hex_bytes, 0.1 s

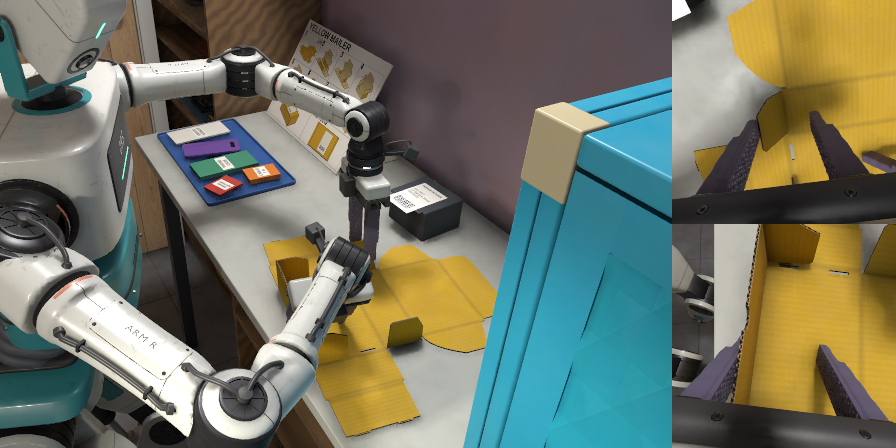R -18 760 812, -16 87 47, 95 1 30, 80. L 68 713 977, 1 100 -3, 34 -3 -94, 61. Base. Camera 780, 1 56 83, 100 -2 0

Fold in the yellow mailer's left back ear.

8008008008008008005FC80C8657FE7C380880188A800800800
